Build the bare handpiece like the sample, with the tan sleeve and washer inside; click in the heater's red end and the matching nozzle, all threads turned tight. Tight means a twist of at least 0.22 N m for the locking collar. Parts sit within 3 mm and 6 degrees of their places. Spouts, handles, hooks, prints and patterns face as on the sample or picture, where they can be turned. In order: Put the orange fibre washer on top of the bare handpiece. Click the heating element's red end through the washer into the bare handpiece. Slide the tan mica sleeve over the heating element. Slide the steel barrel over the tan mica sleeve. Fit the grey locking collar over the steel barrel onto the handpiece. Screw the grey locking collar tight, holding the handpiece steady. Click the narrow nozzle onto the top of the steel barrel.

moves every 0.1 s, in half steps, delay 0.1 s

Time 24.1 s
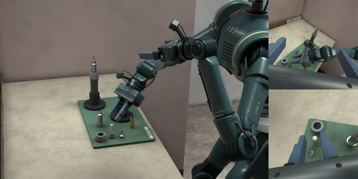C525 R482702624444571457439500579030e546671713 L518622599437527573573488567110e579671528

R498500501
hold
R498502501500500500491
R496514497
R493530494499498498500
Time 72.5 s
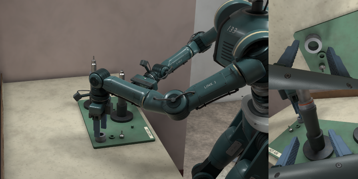C525 R497701671434525429426500568062e585671760 L473712615499600500530500595058e538664578

hold
L500514500500500500492
L500530500
L500536500
L500530500
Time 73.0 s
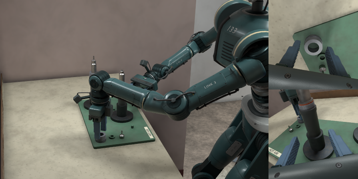C525 R497701671434525429426500568062e585671760 L473715615500600500530500595051e538664579

L501518502
hold
hold
L500500500500500500486
hold
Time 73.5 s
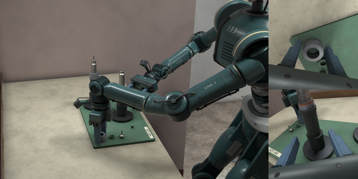C525 R497701671434525429426500568062e585671760 L473720615500600500530500595050e539665579

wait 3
L500500500500500500494
hold
hold
L500476500500492500500
L499452503500484500500
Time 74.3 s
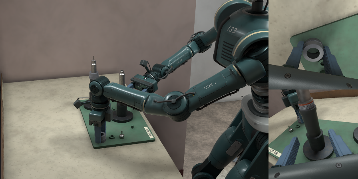C525 R497701671434525429426500568062e585671760 L473720615500600500530500596040e539665579

L497428508500476500500
L498420514499470498500e481466502
L495414522500464500500e478460510
L495416531500464500500e478454515
L496420539500464500500e477450522
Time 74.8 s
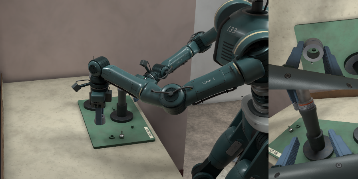C525 R497701671434525429426500568062e585671760 L472700619500600500504500600040e536659579

L499422545499464498500e481446525
L502424550500462500500e481448531
L506428555500464500500e485452538
L510434559500464500500e489454538
L514436562500464500500e491450537
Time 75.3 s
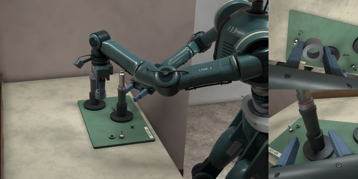C525 R497701671434525429426500568062e585671760 L473680632500600500471500596040e531646587

L521440563500462500500e490442531
L526444565500464500500e493438528
L533450566502464499500e495442527
L540456565502462499500e500450522
L546466565500464500500e500458520
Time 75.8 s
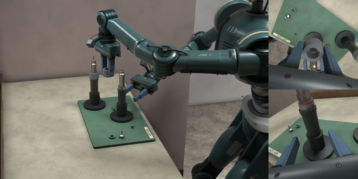C525 R497701671434525429426500568062e585671760 L480665649500600500442500581040e529631595

L551476560500466500500e504466518
L547494548500470500500e502480510
L537510531502476499500e500492500
L522520514502484499500e497502495
R500500500 L509522505500490500500
